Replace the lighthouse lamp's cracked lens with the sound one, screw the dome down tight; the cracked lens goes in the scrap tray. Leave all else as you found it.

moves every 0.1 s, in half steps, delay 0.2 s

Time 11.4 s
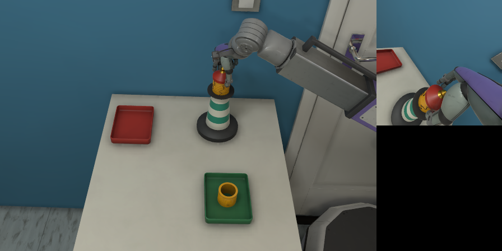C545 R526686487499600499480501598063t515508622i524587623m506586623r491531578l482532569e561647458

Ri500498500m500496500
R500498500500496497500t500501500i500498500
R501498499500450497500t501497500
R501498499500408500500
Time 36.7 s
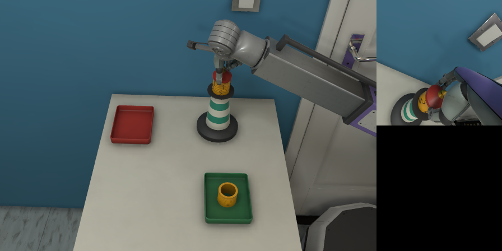C545 R526685487499600500531500595049t515515622i524578623m506579623r492531574l483531567e544645456

R503496500500404500500t501530492i499484498m500482496r500499496l501499496
R501496501500378500500t499522495i499488499m501486497r500499496l501500496
R500496500501370501500t498516496i499491499m500489497r500499496
R501496499500370503500t498511497i499494499m500491498r500499496l500500498
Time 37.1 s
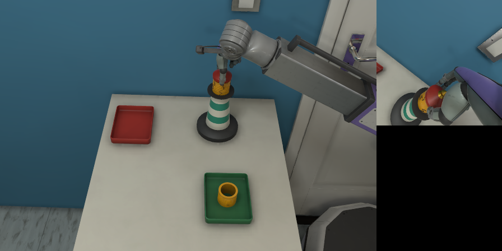C545 R526685487500600499494501600049t517514622i524578623m506579623r492529570l483530561e554645456

R503496500500370503500t498508499i500495500m500493499r500500496l500501498
R503494500500368503500t498510498i499493500m500491498
R501494501500368503500t499518496i499489499m500487497l501501501
R501494501499368501500t500526494i498485498m500483496l501500501
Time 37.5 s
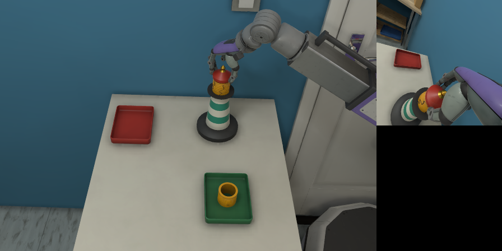C545 R526685486501600500419501559051t516514622i524579623m506579623r492528566l483530558e571646468

R501492501499370501500t501529492i499484498m500482495
R501492501497388503500t500528493i499486498m500483495r499500498
R503492503497420503500t500526494i499487499m500485496
R501492501499456501500t499524494i498488498m500486496
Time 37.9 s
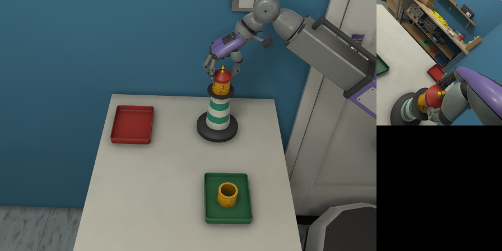C545 R526685486501600501403501474050t515513622i524578623m506578623r493529565l483531557e572646488

R501492501497480500500t499522495i498489499m500487497
R501494501499494499500t499520496i498490499m500488497
Rt500518496i499491499
Rm500488497
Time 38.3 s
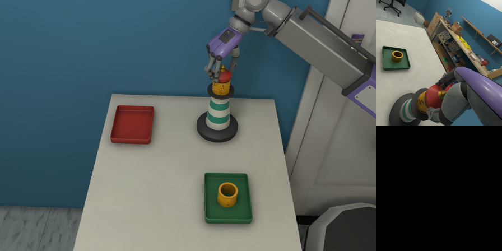C545 R526684486499600500420500439050t515514622i524578623m506579623r492529564l483531557e566645496

R501494501
R500478500500506500500i498491499
R497462494500514500500i498490499
R484464474500524500500t500519496m500487497
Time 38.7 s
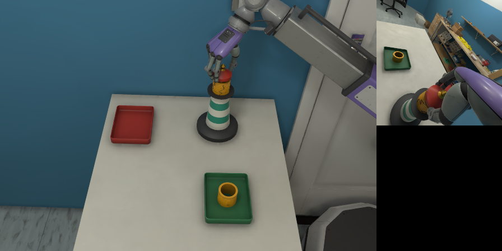C545 R526684486500600500421500439050t515514622i525578623m507579623r492529564l483531557e566645496

R466482449500532500500t500520496
R449512428500540500500
R441540416500546503500
R441568416500550503500t501520496
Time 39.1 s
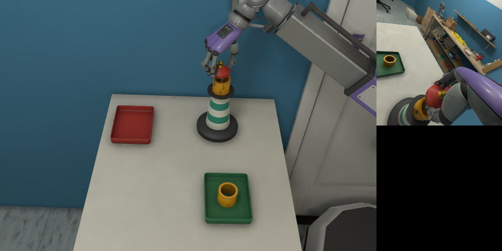C545 R522679482501600500413500452050t515514622i524578623m507579623r492529564l483531557e565640490

R449588425500552500500
R460604442500552500500
R472616458501552501500
R483624473501550501500
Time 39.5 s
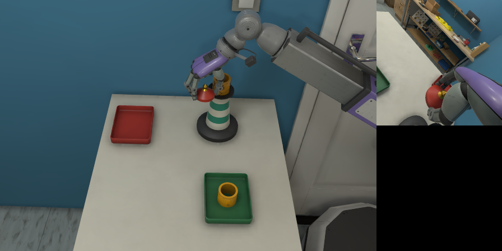C545 R511690466501600500402500482050t514514622i524578623m507579623r492529564l483531557e560650469

R488626478501548501500
R491622484500536503500
R493610490500522500500
R497594494500510500500
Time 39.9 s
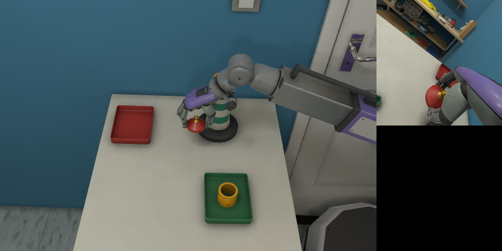C545 R506717459500600500402500520050t515514622i524578623m507579623r492529564l483531557e558676453

R500576497
R503552500
R501534501t501514498i499493500m500491498r500500499l501500500
R501516501500502500500t500504500i500498500m500497500l501500500
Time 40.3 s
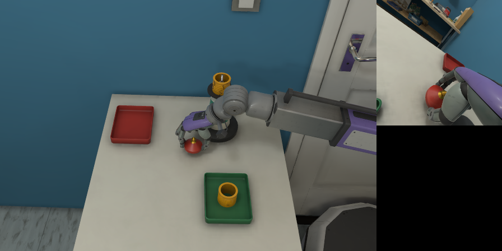C545 R505734458500600500404500527050t515514622i524578623m507579623r492529564l483531557e557688451

Rt500499500i500501500m500501500r499500500l500500501
Rr499500500l500500501
Ri500501500m500501500r499500500
Rt500499500i500501500m500501500r500500499l501500500
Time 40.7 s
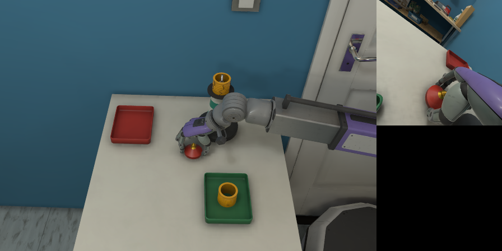C545 R505739458500600500404500528052t514512623i525579623m507580624r492528564l483531557e557692451

Rt500497500i500503500m500503500
Rt500493499i499507500m500507499r500500503l500500502
Rt500492499i499510499m500509499r500500505l500501509
Rt500496500i500507500r500502509l500501507
Rt500501500i500502500m500501500
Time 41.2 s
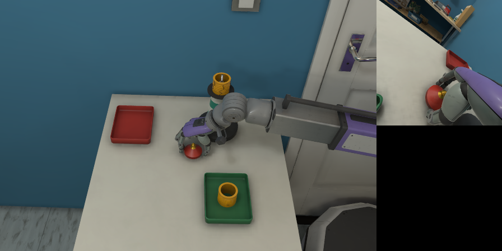C545 R505739458500600500404500528060t515508622i524583623m507584623r492528565l482530557e557692451

R503484500t501501500i500501500m499500500r500501503l500500505
R503460500r499501504l500501506
R503428503500502503500l500501502
R507402507498506507500l500501502
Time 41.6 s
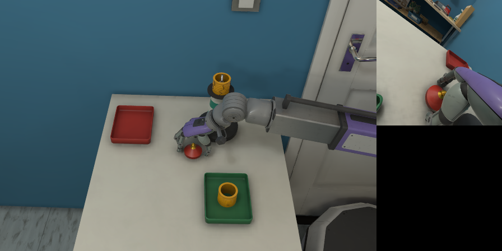C545 R505738458500600500404500528069t515505622i524590623m507590623r492530574l482531565e557691451

R512382513498510510500r500501501l500501502
R519372520498510513500
R526372531498512513500
R533374541498512513500l500500501
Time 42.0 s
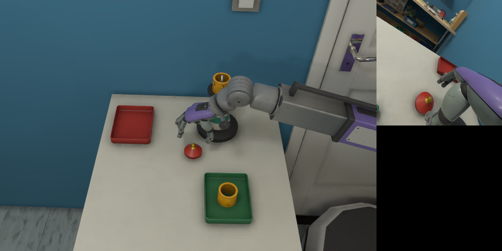C545 R506720459496600499405496531070t515505622i524590623m506590623r491531578l482532569e560677451

R542384554498512513500
R551398567497512514500
R560418578497512514500
R564436583498510513500
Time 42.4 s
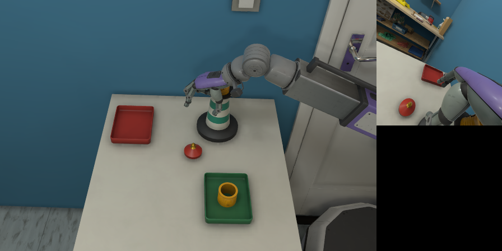C545 R511696466487599499408488539070t515505622i524591623m506590623r491532578l482532570e568659456

R558456574500508511500
R546472561500508508500
R530486538
hold
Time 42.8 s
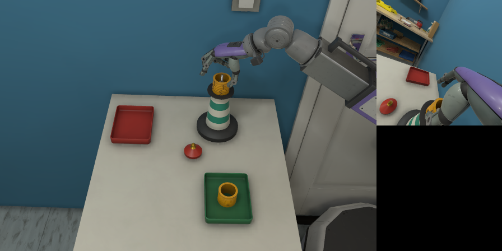C545 R523682482478597498413481545070t515505622i524591623m506590623r491532578l482532570e581651467

hold
R500500500
hold
hold
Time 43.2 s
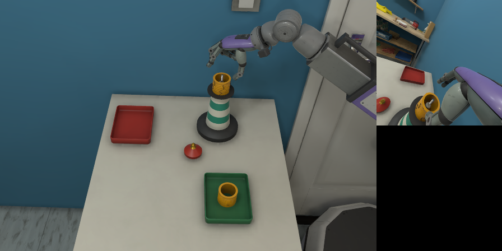C545 R526681486476597499414480547070t515505622i524591623m506590623r491532578l482532570e585650471

R500500500i500498500m500499500
R500512500t500501500
R499526501i500499500
R499540501
R500544500i500495500m500498500
